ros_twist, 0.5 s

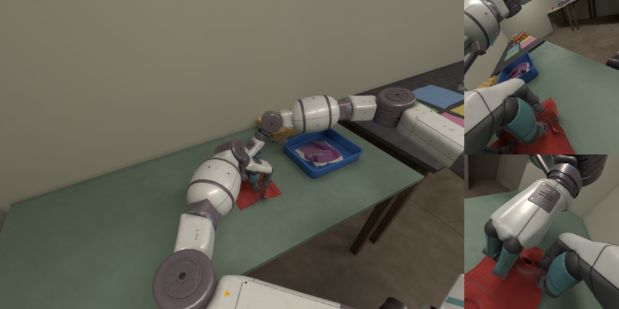R 839 71 55, 1 -1 -100, 18 98 -1, 0, tips 22 50 151, 29 70 153, 6 70 153. L 741 88 55, 0 0 -100, 17 99 0, 0, tips 21 -46 152, 30 -67 154, 5 -67 154. Base. Camera 278 513 773, 64 -41 -65, -58 -82 -5

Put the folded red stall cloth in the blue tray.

right_twist: {linear: {x: 0.007, y: 0.000, z: 0.131}, angular: {x: 0.02, y: 0.00, z: 0.00}}
right_gripper: {position: 0.000}
right_thumb: {thumb_x: 0.000, thumb_y: 0.000, thumb_z: 0.000}
right_index: {index_x: 0.001, index_y: -0.003, index_z: -0.001}
right_middle: {middle_x: -0.001, middle_y: -0.003, middle_z: 0.000}
left_twist: {linear: {x: 0.006, y: -0.001, z: 0.131}, angular: {x: 0.00, y: 0.00, z: 0.00}}
left_gripper: {position: 0.000}
left_thumb: {thumb_x: 0.000, thumb_y: -0.002, thumb_z: -0.001}
left_index: {index_x: 0.000, index_y: 0.005, index_z: -0.001}
left_middle: {middle_x: 0.001, middle_y: 0.002, middle_z: 0.000}
cmd_vel: {linear: {x: 0.000, y: 0.000}, angular: {z: 0.000}}
